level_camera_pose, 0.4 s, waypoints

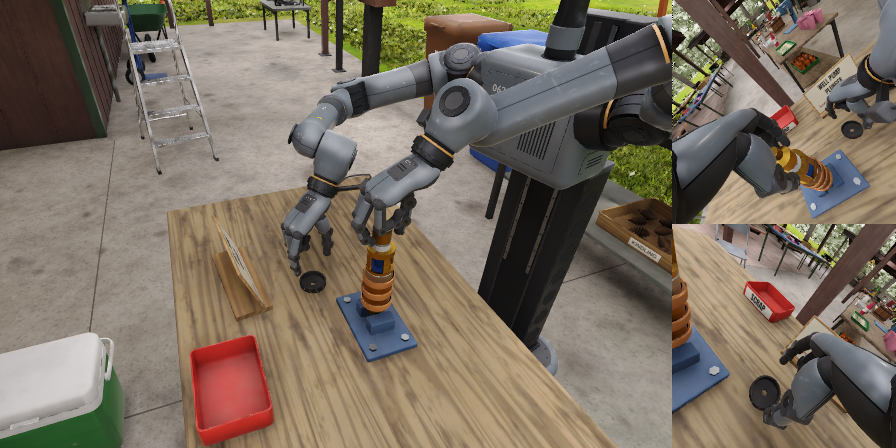R -49 557 661, 8 99 -7, -76 2 -65, 45, tips 17 4 124, 27 88 125, 6 44 75, -13 41 66. L 80 404 551, 1 100 0, 93 -1 36, 40, tips 17 -18 124, 26 -75 124, 6 -75 125, -13 -40 66. Base. Camera 625, 0 58 82, 100 -1 0
R488639415508599493424502435045t500500500i500500500m500500500r500500500 L520601388501600500593499536040t500500500i500500500m500500500r500500500 B500500500

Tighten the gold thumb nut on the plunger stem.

R488639415508599492423501436045 L520601388501600500532500595040t500501500
